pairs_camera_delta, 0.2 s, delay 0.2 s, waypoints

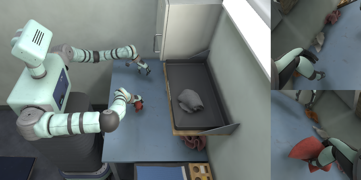R 12 95 1180, 4 63 78, 89 -38 25, 14, tips 13 24 105, 17 51 106, 3 51 106. L 59 -121 1313, 3 63 77, -97 -16 16, 39, tips 12 -13 105, 18 -65 106, 3 -65 105. Base. Camera 1072, -2 -63 -77

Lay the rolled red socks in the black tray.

R: position x=+6 y=-14 z=-19 rotation rx=+0.0 ry=+0.6 rz=+0.1 grip=-14 thumb thumb_x=+1 thumb_y=+12 thumb_z=-3 index index_x=+0 index_y=-8 index_z=-3 middle middle_x=+0 middle_y=-5 middle_z=-2 | L: position x=-1 y=+1 z=+0 rotation rx=+0.2 ry=+0.1 rz=-0.2 thumb thumb_x=+0 thumb_y=+0 thumb_z=+0 index index_x=+0 index_y=+0 index_z=+0 middle middle_x=+0 middle_y=+0 middle_z=+0
